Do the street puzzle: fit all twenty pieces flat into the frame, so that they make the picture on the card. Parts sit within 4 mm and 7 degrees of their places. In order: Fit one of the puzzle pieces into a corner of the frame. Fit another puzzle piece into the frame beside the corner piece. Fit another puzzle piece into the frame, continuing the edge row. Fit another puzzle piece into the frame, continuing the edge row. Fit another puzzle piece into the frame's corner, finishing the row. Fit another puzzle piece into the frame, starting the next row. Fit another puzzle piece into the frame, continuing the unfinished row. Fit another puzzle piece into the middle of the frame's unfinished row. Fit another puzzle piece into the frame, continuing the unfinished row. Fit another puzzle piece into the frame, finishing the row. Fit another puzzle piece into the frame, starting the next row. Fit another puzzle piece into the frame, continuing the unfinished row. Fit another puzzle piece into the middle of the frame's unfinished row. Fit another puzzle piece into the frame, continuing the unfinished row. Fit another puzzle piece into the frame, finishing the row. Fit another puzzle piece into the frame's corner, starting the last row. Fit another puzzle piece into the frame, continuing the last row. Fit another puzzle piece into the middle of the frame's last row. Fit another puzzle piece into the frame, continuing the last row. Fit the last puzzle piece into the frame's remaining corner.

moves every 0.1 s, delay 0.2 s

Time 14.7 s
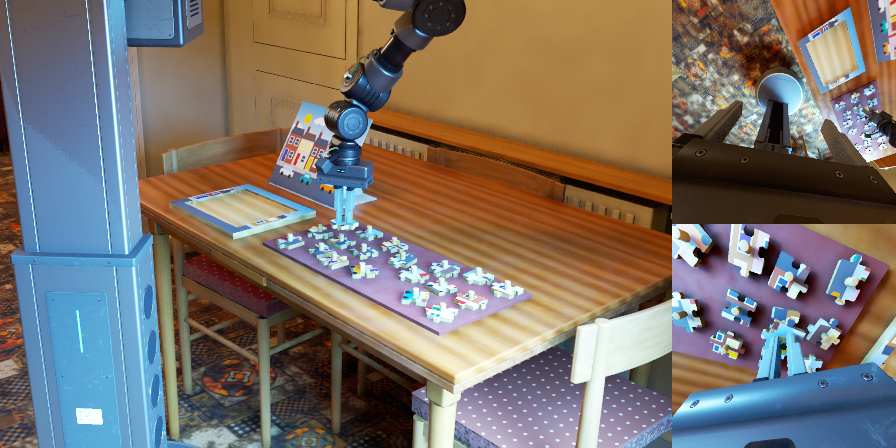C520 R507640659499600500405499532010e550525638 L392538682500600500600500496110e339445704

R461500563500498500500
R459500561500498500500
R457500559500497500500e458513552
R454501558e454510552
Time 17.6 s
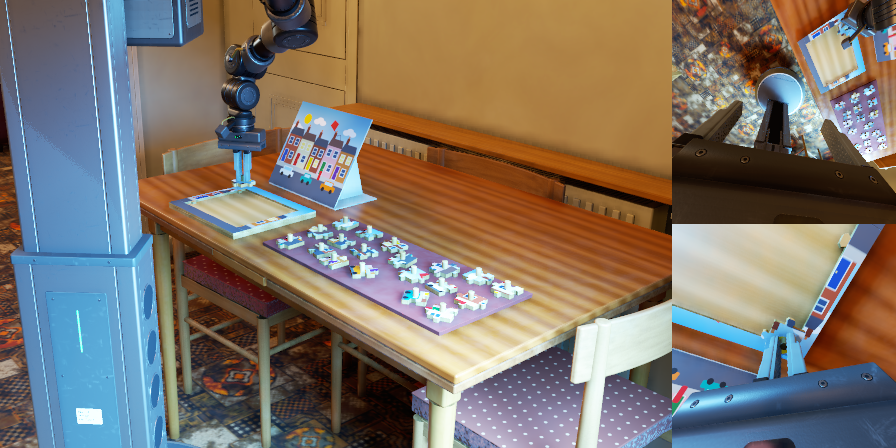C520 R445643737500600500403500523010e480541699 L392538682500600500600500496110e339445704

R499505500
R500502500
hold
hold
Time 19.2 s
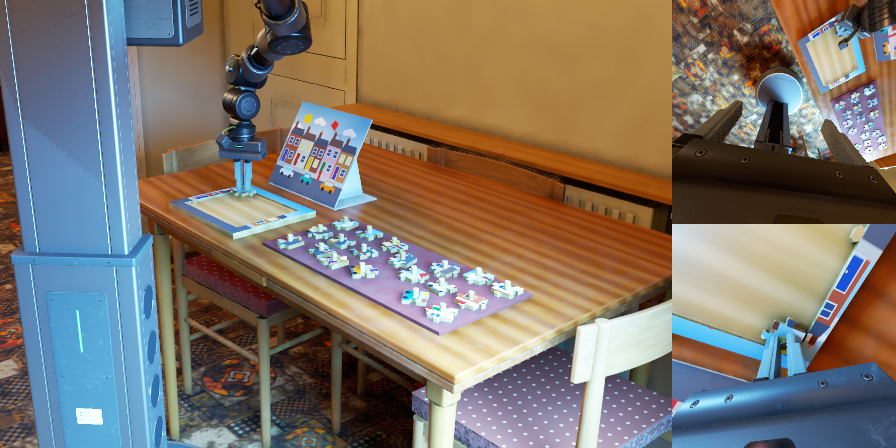C520 R445649736500600500403500523010e477544698 L392537682500600500600500496110e339445704

R500501501
hold
hold
hold
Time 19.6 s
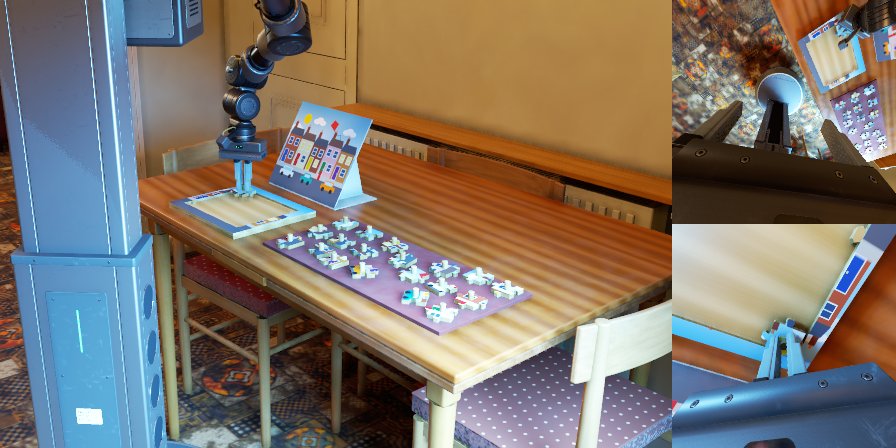C520 R445649736500600500403500523010e477544698 L392538682500600500600500496110e339445704

hold
hold
R500500500
hold
hold
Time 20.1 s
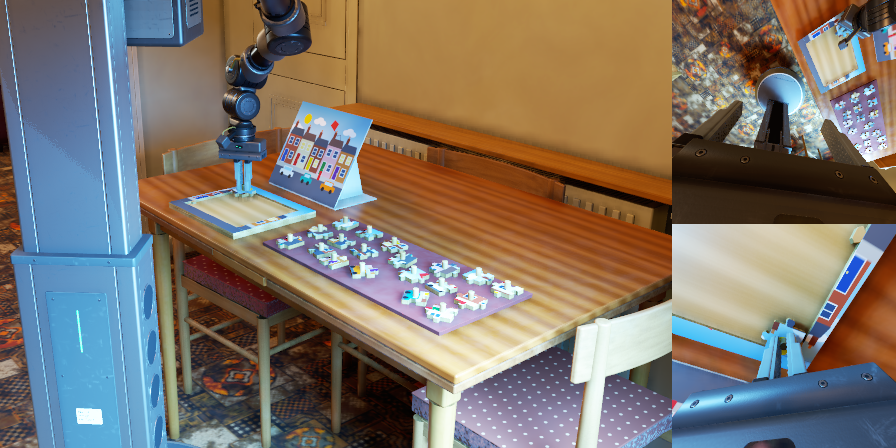C520 R445649736500600500403500523010e476544698 L392537682500600500600500496110e339445704

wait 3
R500500500
hold
R500500500500500500512
hold
hold
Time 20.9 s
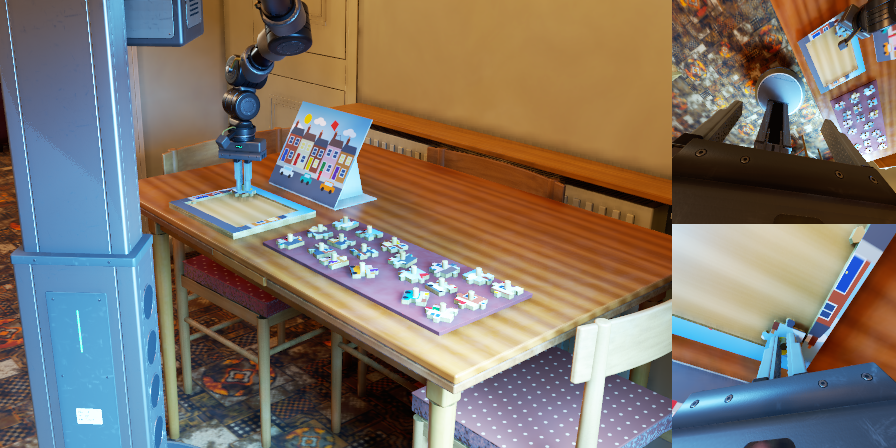C520 R445649736500600500403500523010e477544698 L392538682500600500600500496110e339445704

hold
hold
R500502500
R500504500
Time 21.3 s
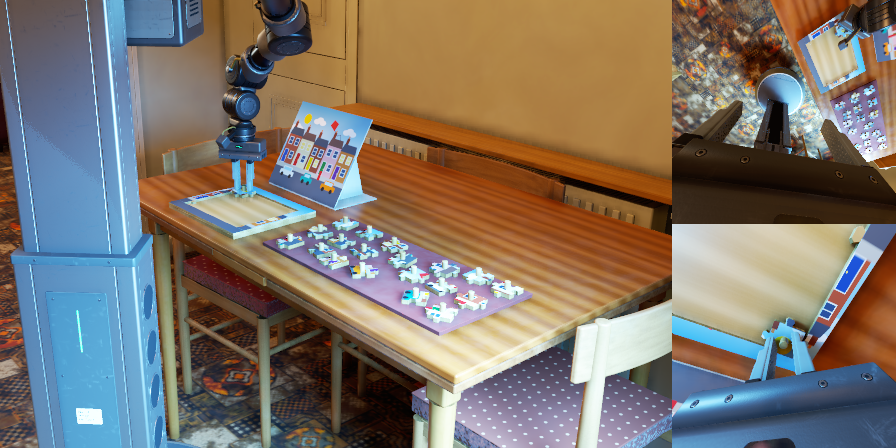C520 R445649736500600500403500523022e477544698 L392538682500600500600500496110e339445704

R501506500
R501507501
R501507501500501499500
R500501501500500500500
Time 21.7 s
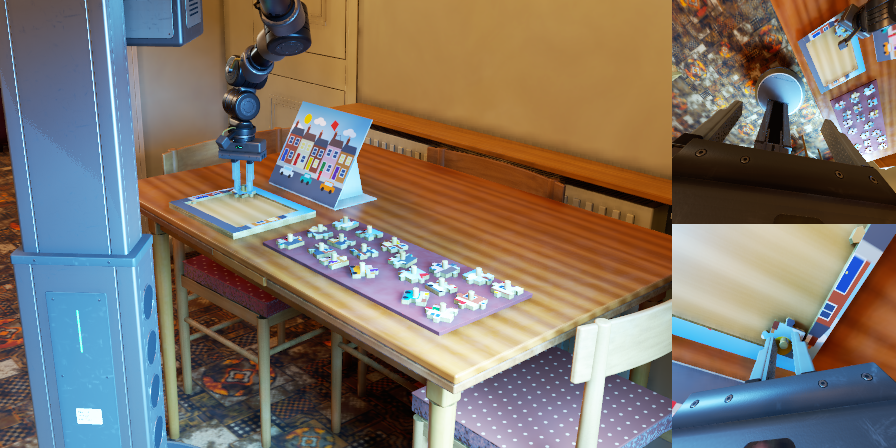C520 R445649736499600500403499523022e476544698 L392537682500600500600500496110e339445704

hold
hold
R501501501
hold
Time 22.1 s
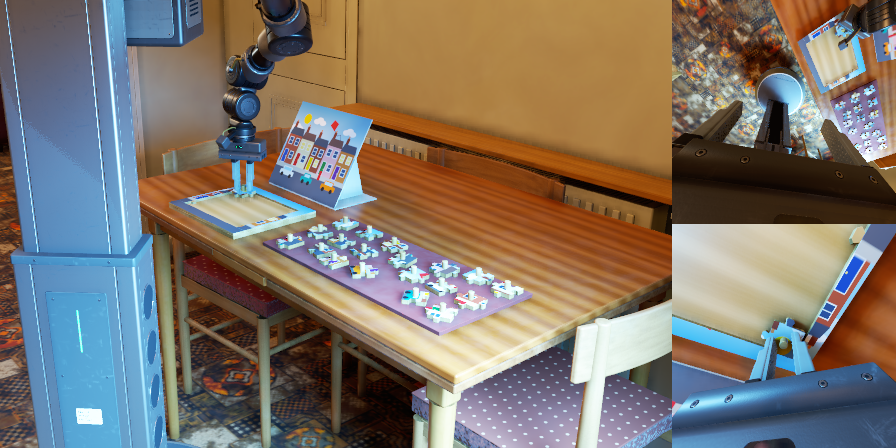C520 R445649736499600500403499522022e477544698 L392538682500600500600500496110e339446704

hold
hold
R501503501500501499500
R502505501500501498500
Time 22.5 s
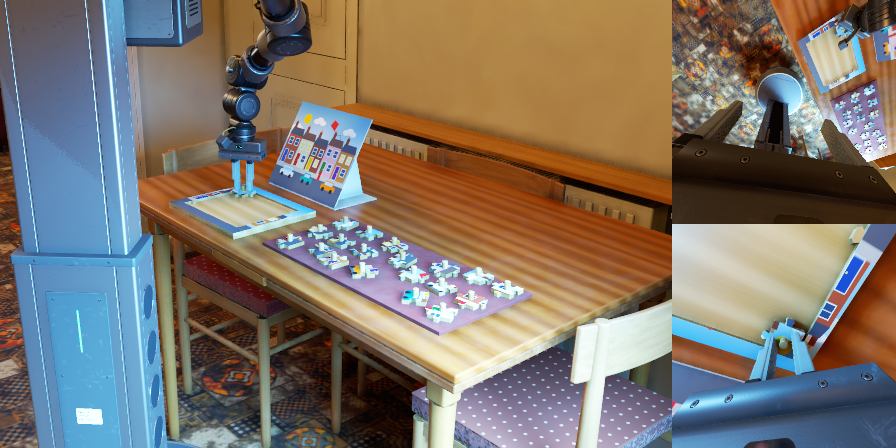C520 R445649736499600500403499522022e477544698 L392537682500600500600500496110e339445704

R502507501
R502510501
hold
hold
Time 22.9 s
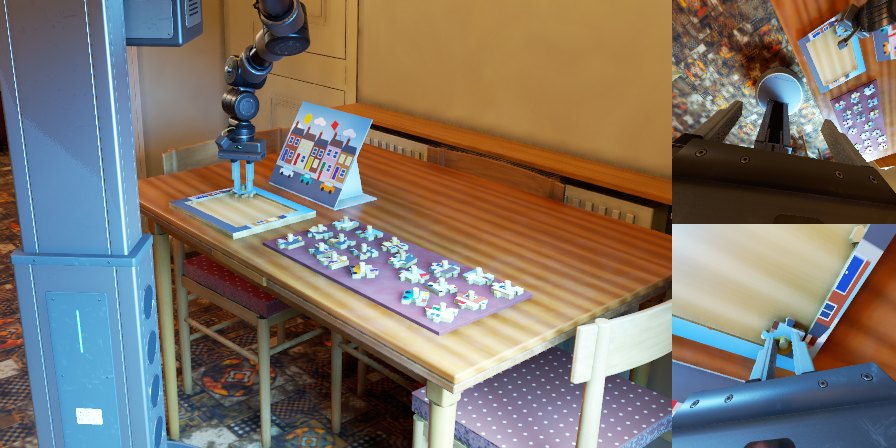C520 R445649736500600500403500523022e476544698 L392537681500600500600500496110e339445704

hold
hold
hold
R502506501
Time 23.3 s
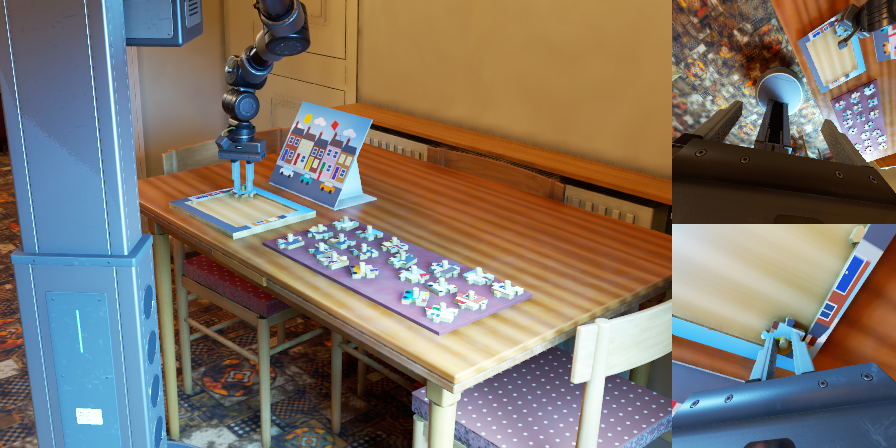C520 R445649736500600501403500523022e476544698 L392537681500600500600500496110e339445704

R502502501500500499500
R502501501505500498500
R501501501511500498500
R501501501510501498500
hold
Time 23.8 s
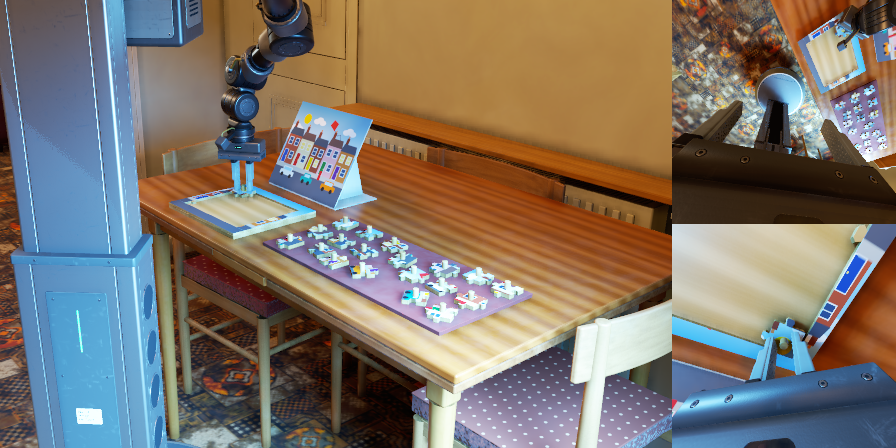C520 R445649737501600504403500522022e478544698 L392538682500600500600500496110e339445704

R500500500
hold
hold
hold
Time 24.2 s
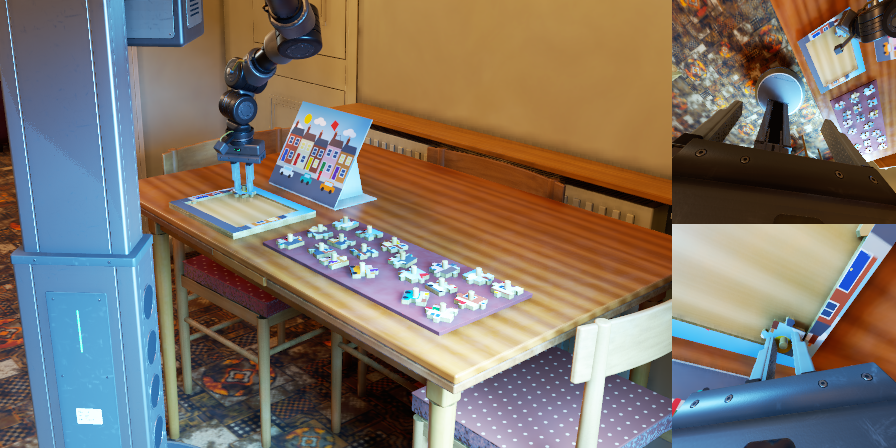C520 R445649737502599511403500523022e482545696 L392537682500600500600500496110e339445704

hold
R500500500
hold
R499499500
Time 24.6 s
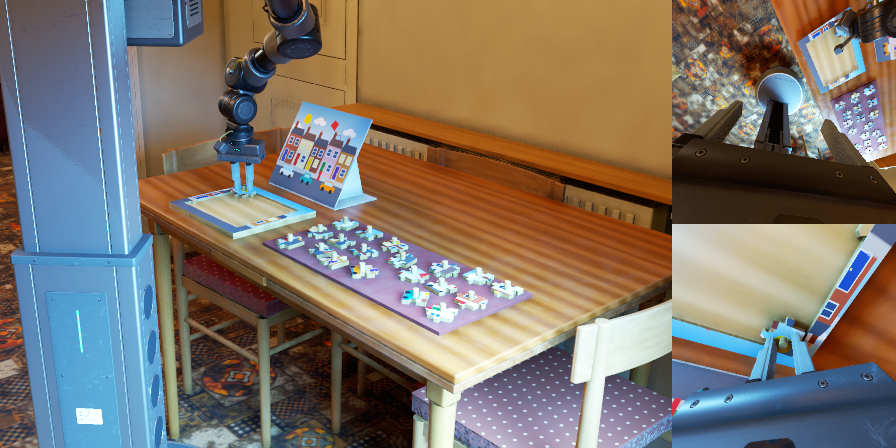C520 R445649737502599511403500523022e482545696 L392537682500600500600500496110e339445704

hold
R500499500
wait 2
R500500500500500500478
hold
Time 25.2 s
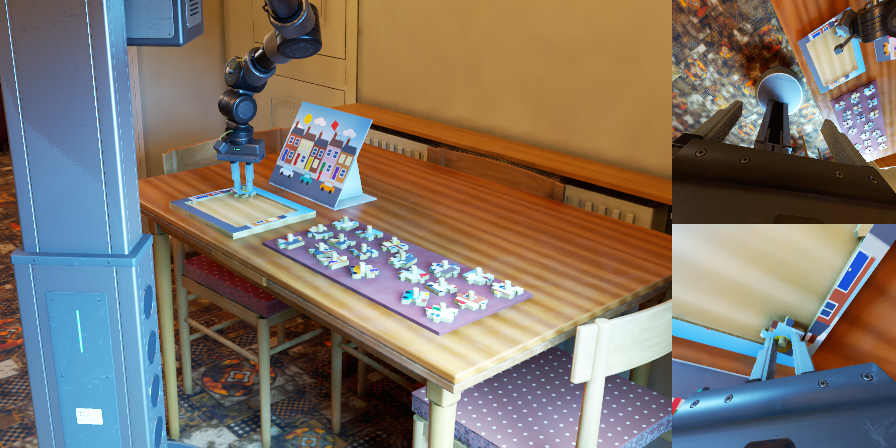C520 R445649737502599511403500523022e482545696 L392538682500600500600500496110e339445704

hold
hold
hold
hold
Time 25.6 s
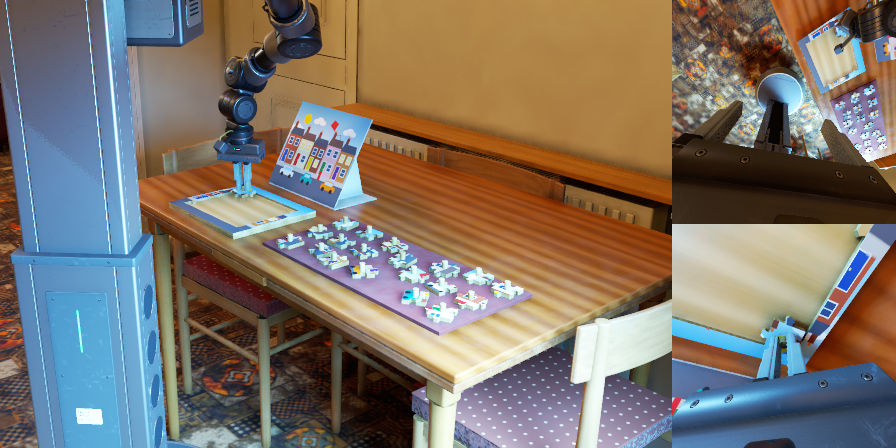C520 R445649737503599511403500523010e482545696 L392538682500600500600500496110e339445704

R500498499
R500495499
R499493501497500500500
R498494505491500501500
R497496506489500502500
R497498504
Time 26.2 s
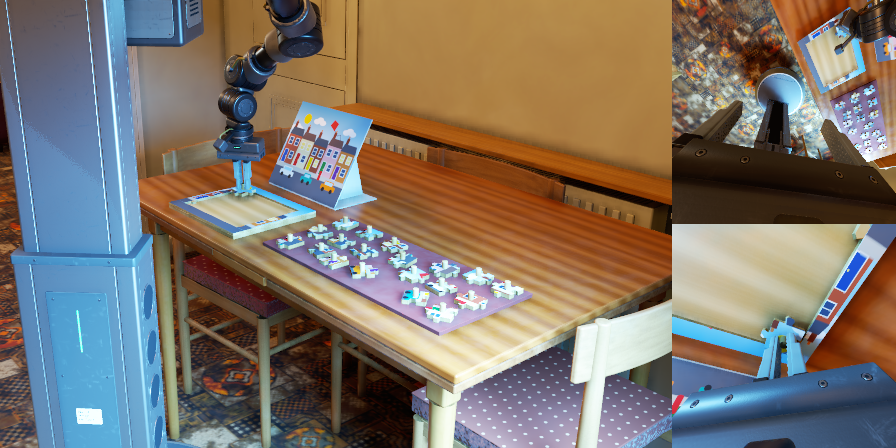C520 R445647737503599510403500523010e483544697 L392538682500600500600500496110e339445704

hold
hold
hold
hold
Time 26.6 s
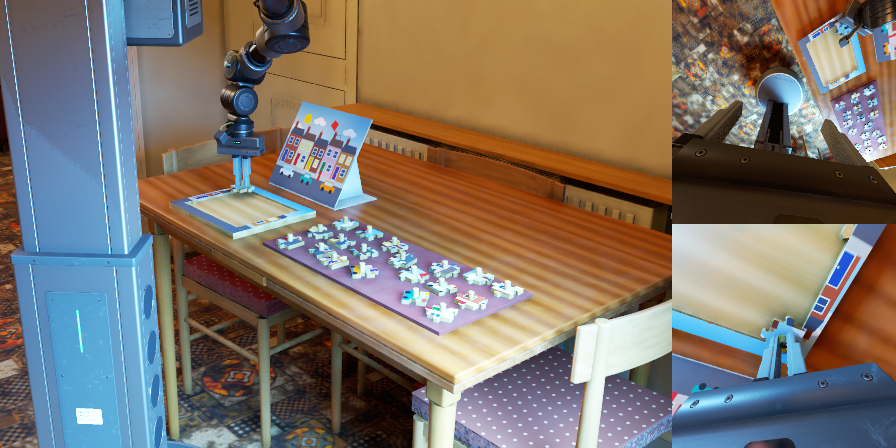C520 R444647738501600500403501523010e476543699 L392538683500600500600500496110e339445704

hold
R500501500500501500500
R500502500500502500500
R500503499500502500500
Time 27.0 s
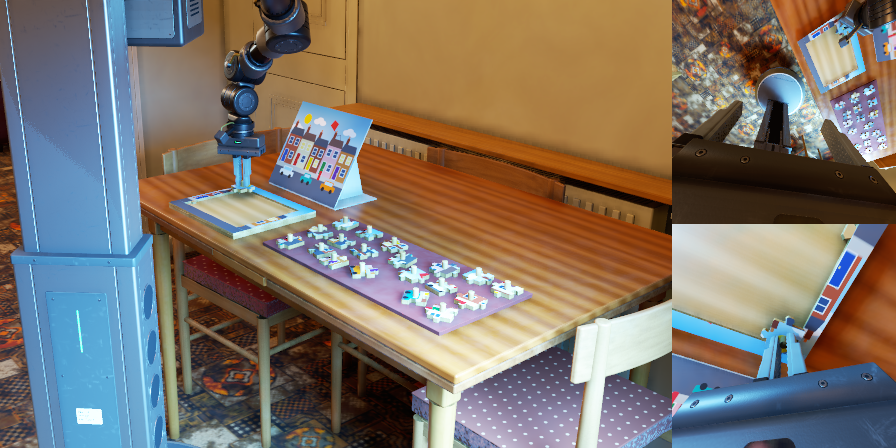C520 R444646738501600500403501523010e476543699 L393538682500600500600500496110e339445704

R500504499
R500505500
R500506500
R499505500
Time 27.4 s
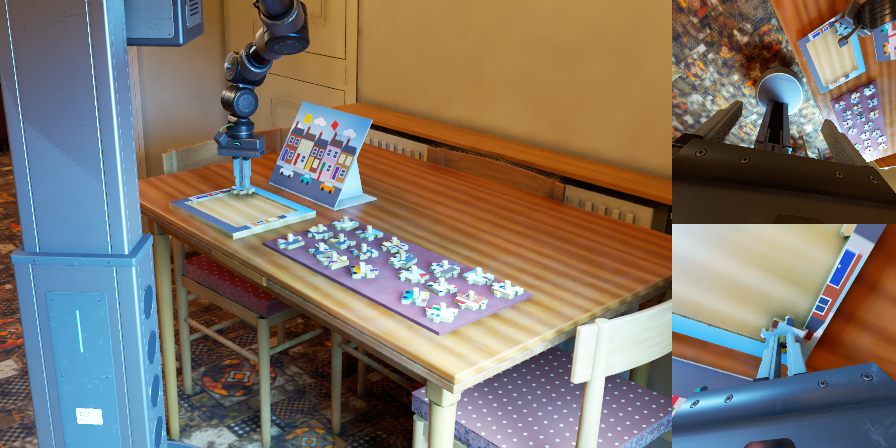C520 R444648738501600500403501525010e475544698 L392538682500600500600500496110e339445704

R500505500
R500505499
hold
hold
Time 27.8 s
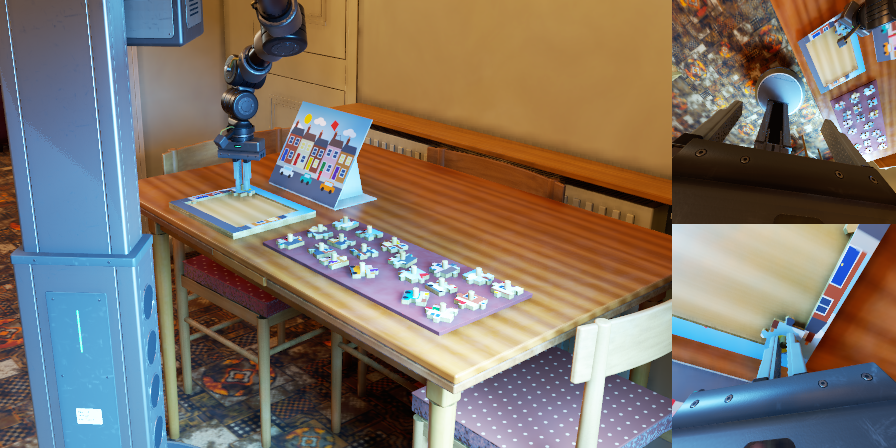C520 R444649738501600501403501525010e474545698 L392537682500600500600500496110e339445704

hold
hold
R500500500
hold
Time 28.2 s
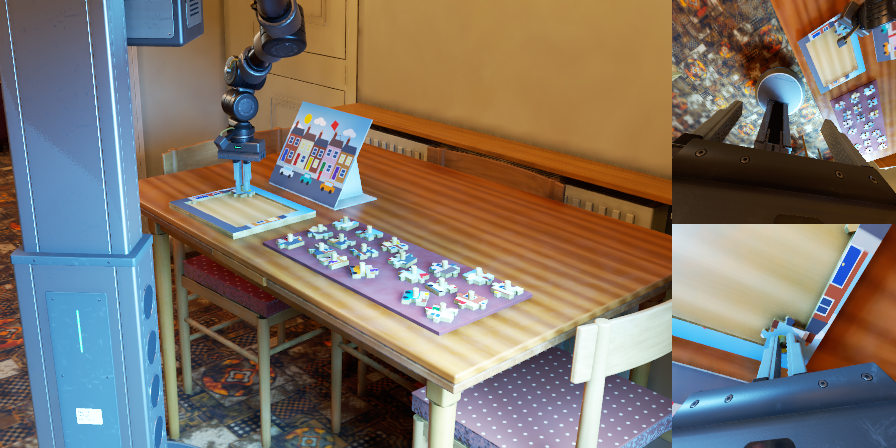C520 R444650738501600500403500525010e474545698 L392538682500600500600500496110e339445704

hold
hold
R500500500500500500512
hold
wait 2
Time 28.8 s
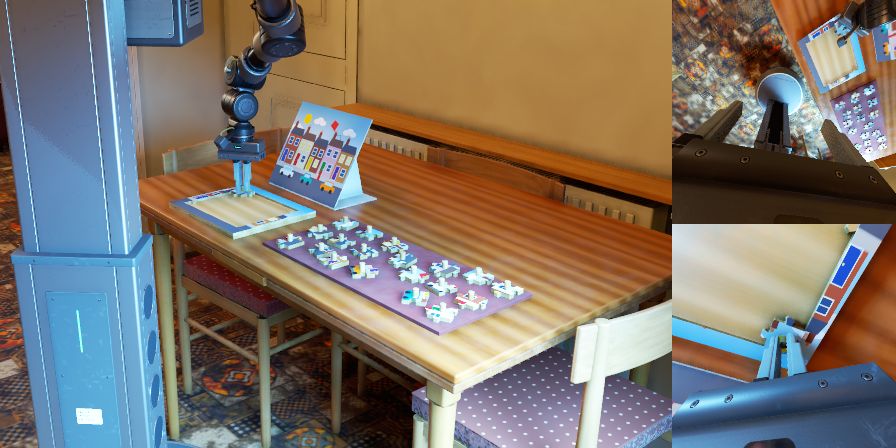C520 R444650738501600500403501525010e474545698 L392538682500600500600500496110e339445704

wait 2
R500501499
R500502499
R500504499
hold
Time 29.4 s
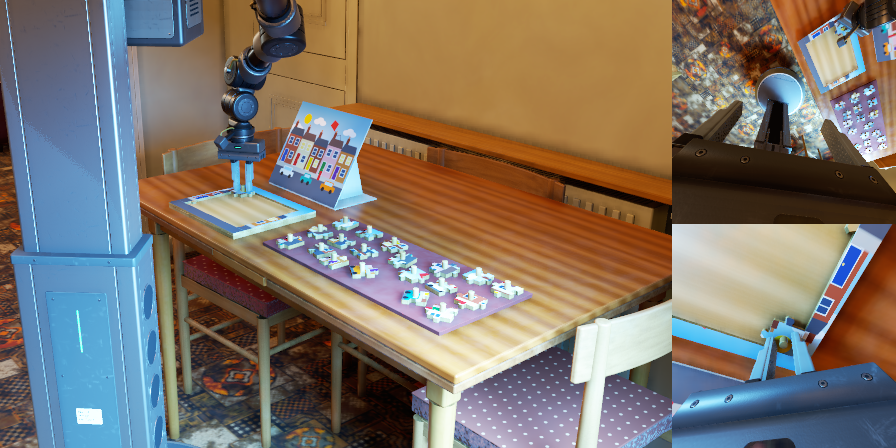C520 R444650738501600500403501525022e473545698 L392538682500600500600500496110e339445704

hold
hold
R500493500
R501483499
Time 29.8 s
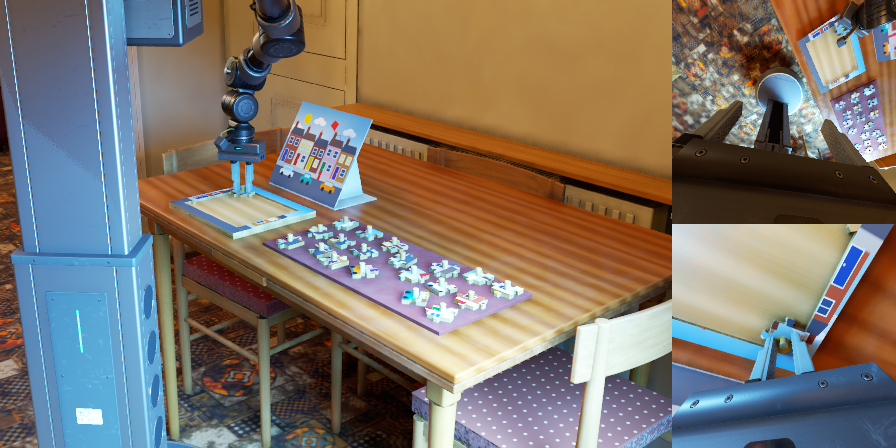C520 R444650738500600500403500525022e473545698 L392537682500600500600500496110e339445704

R504477497
R508480492
R518486484
R526490477
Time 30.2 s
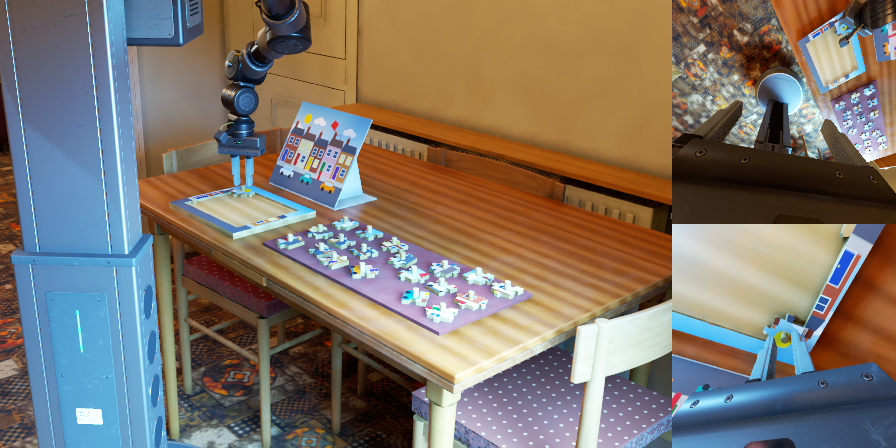C520 R445645738501600500403500525022e478543699 L392538682500600500600500496110e339445704

R537494469
R544496462e556496478
R550497457e560494473
R552497455e558492469
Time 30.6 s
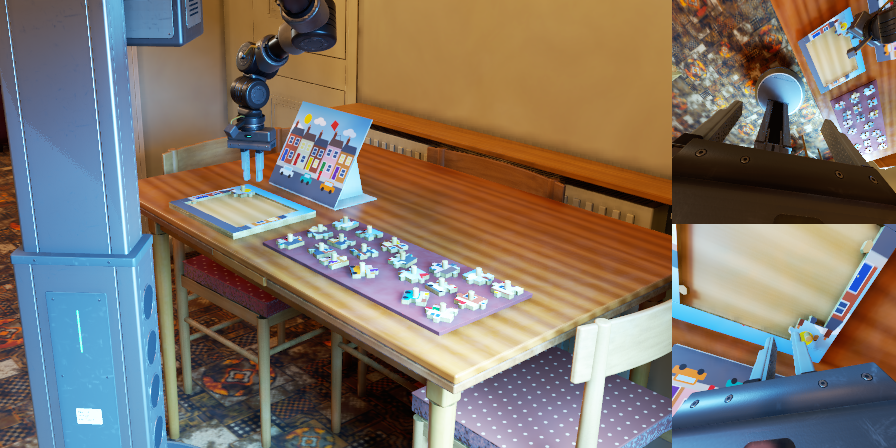C520 R454641730501600501403501525022e493541695 L392538682500600500600500496110e339445704

R553498454
R552499455
R553501454
R551502455
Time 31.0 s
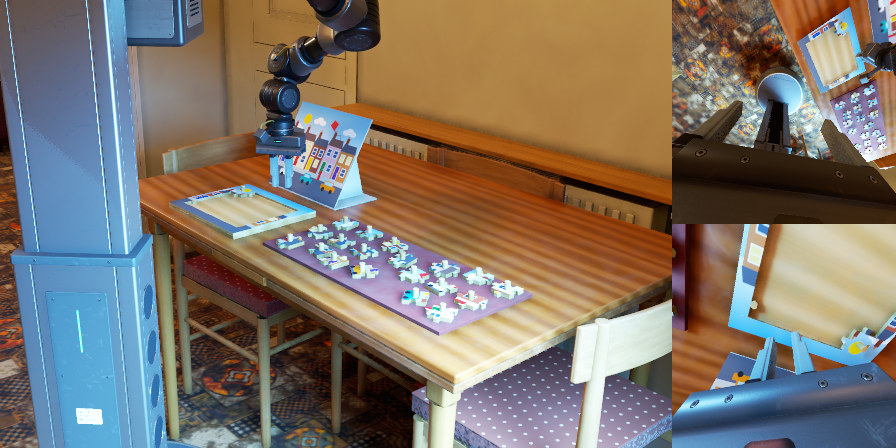C520 R473640713501600501403501525022e516539683 L393537682500600500600500496110e339445704

R550503456
R548503459e535484460
R541503464
R534502470
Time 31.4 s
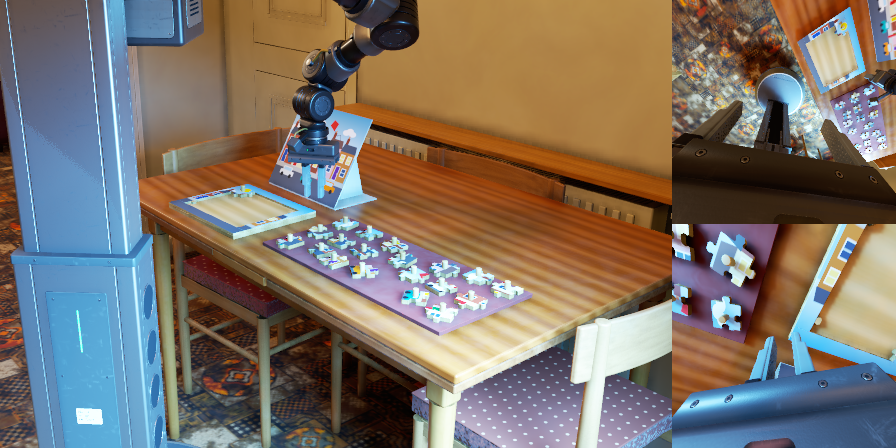C520 R493640695501600500403501525022e534535665 L392538682500600500600500496110e339445704

R523503479
R515505488
R507512494
R503518498
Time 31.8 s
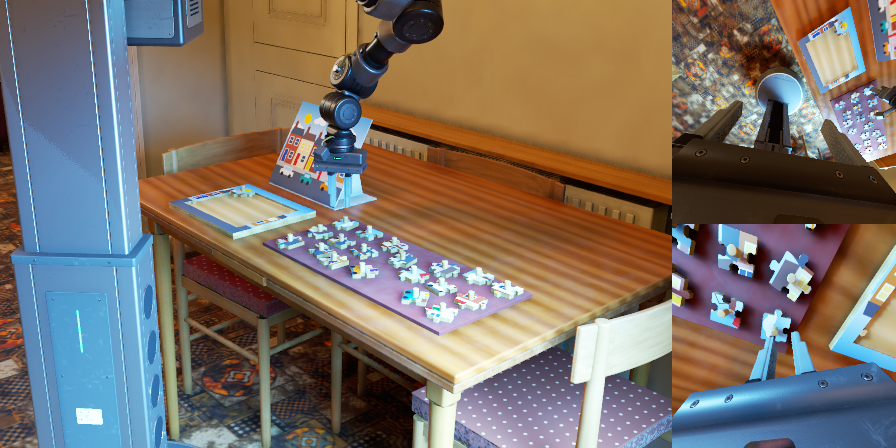C520 R507641683501600500403501525022e543530654 L392538682500600500600500496110e339445704

R500520499
R500517500
R500510501
hold
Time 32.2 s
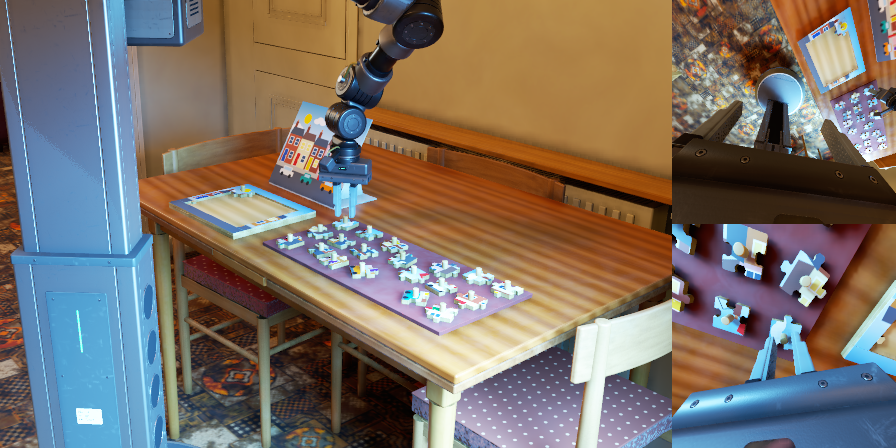C520 R509647681501600500403501525022e542533653 L392538682500600500600500496110e339445704

hold
R499499500
hold
R500500500500500500478
R500500500
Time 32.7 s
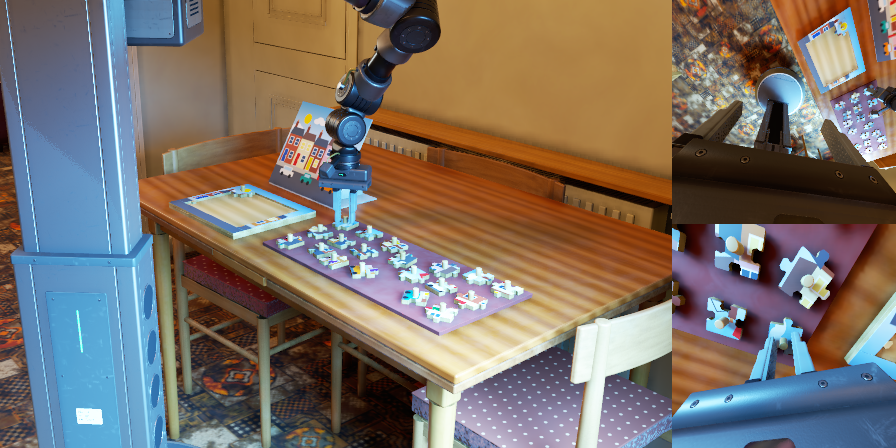C520 R509650681501600500403501525022e541534653 L392538682500600500600500496110e339445704

hold
hold
hold
hold
R500495500
